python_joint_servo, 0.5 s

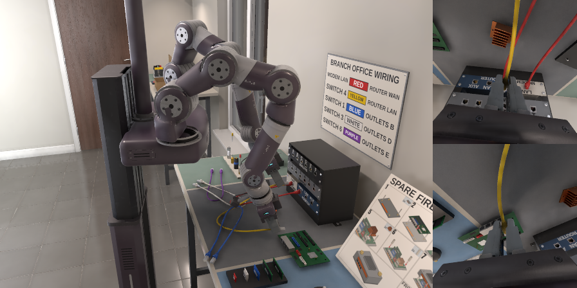R joints 13 53 41 109 -16 -44 5, 348 -213 66, 37 12 -92, 5 99 15, 12. L joints -40 22 79 63 -106 20 148, 406 -9 116, 47 3 -88, -7 100 0, 12. Torso joints 912. Base. Camera 115 -1140 735, 5 93 -38, 100 -6 -2
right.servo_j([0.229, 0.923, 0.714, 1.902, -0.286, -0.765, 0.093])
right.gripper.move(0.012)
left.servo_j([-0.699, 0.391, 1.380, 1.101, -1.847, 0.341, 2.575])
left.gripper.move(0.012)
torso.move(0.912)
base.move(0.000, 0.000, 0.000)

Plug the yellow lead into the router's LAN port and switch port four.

right.servo_j([-0.235, 0.822, 0.741, 1.912, 0.138, -0.925, 0.079])
right.gripper.move(0.000)
left.servo_j([-0.521, -0.139, 1.519, 1.495, -1.889, 0.320, 2.562])
left.gripper.move(0.000)
